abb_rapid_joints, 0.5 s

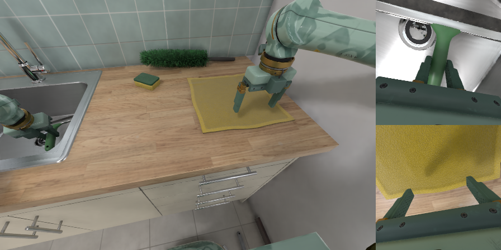R joints 115 58 -92 112 138 -118 93, 477 -280 974, 0 0 -100, 0 -100 0, 110. L joints 89 54 -90 62 102 -73 46, 635 481 797, 26 6 -96, 26 -97 1, 29. Torso joints 235. Camera 188 -14 1265, 64 -12 -76, -18 -98 0
T_ROB_R: MoveAbsJ [114.6,58.4,-91.8,111.6,138.3,-117.5,92.8], vmax, fine, tool0;
T_ROB_R: g_MoveTo 110.0;
T_ROB_L: MoveAbsJ [89.3,54.3,-90.4,62.1,102.2,-73.1,45.9], vmax, fine, tool0;
T_ROB_L: g_MoveTo 29.3;
Set_torso [234.9];

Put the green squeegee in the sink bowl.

T_ROB_R: MoveAbsJ [114.6,58.3,-91.8,111.5,138.3,-117.5,92.9], vmax, fine, tool0;
T_ROB_L: MoveAbsJ [84.4,51.5,-89.9,57.7,100.0,-67.1,42.5], vmax, fine, tool0;
T_ROB_L: g_MoveTo 0.4;
